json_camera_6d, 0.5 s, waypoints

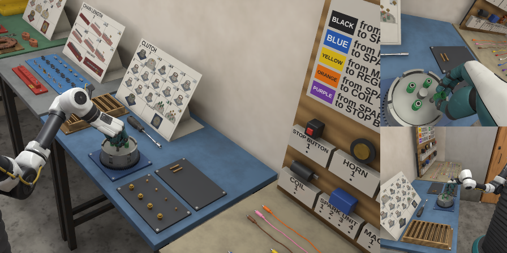R -263 53 1444, 1 72 69, 99 7 -8, 8, tips 15 36 124, 24 59 125, 6 60 124, -10 42 56, -22 42 51. Base. Camera 1852, 7 -82 -57
{"arm": {"position": [-0.263, 0.053, 1.444], "rotation": [0.109, -0.689, 0.716, 0.994, 0.072, -0.083], "gripper": 0.008, "thumb": [0.015, 0.036, 0.124], "index": [0.024, 0.059, 0.125], "middle": [0.006, 0.060, 0.124], "ring": [-0.010, 0.042, 0.056], "little": [-0.022, 0.042, 0.051]}, "base": [0.000, 0.000, 0.000]}

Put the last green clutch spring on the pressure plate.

{"arm": {"position": [-0.262, 0.050, 1.449], "rotation": [0.102, -0.578, 0.810, 0.995, 0.069, -0.075], "gripper": 0.000, "thumb": [0.016, 0.042, 0.122], "index": [0.023, 0.054, 0.123], "middle": [0.006, 0.058, 0.124], "ring": [-0.011, 0.043, 0.056], "little": [-0.021, 0.042, 0.052]}, "base": [0.000, 0.000, 0.000]}
